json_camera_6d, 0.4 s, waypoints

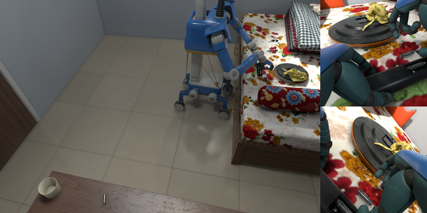R 991 -336 2121, 12 71 69, 99 -3 -14, 41, tips 15 7 114, 15 83 115, 6 43 73. L 969 -391 2216, -11 97 19, -96 -16 22, 27, tips 20 -17 124, 15 -72 125, 6 -45 63. Base. Camera 1429, -6 -68 -73
{"right": {"position": [0.991, -0.336, 2.121], "rotation": [0.078, -0.702, 0.708, 0.989, -0.034, -0.142], "gripper": 0.041, "thumb": [0.015, 0.007, 0.114], "index": [0.015, 0.083, 0.115], "middle": [0.006, 0.043, 0.073]}, "left": {"position": [0.969, -0.391, 2.216], "rotation": [-0.248, 0.160, -0.955, -0.962, -0.155, 0.224], "gripper": 0.027, "thumb": [0.020, -0.017, 0.124], "index": [0.015, -0.072, 0.125], "middle": [0.006, -0.045, 0.063]}, "base": [0.000, 0.000, 0.000]}

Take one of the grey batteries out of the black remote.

{"right": {"position": [0.977, -0.342, 2.121], "rotation": [-0.305, -0.543, 0.782, 0.909, -0.411, 0.069], "gripper": 0.038, "thumb": [0.015, 0.009, 0.114], "index": [0.016, 0.084, 0.115], "middle": [0.006, 0.044, 0.074]}, "left": {"position": [0.969, -0.391, 2.215], "rotation": [-0.247, 0.160, -0.956, -0.962, -0.155, 0.223], "gripper": 0.012, "thumb": [0.021, -0.044, 0.117], "index": [0.019, -0.047, 0.117], "middle": [0.006, -0.045, 0.063]}, "base": [0.000, 0.000, 0.000]}
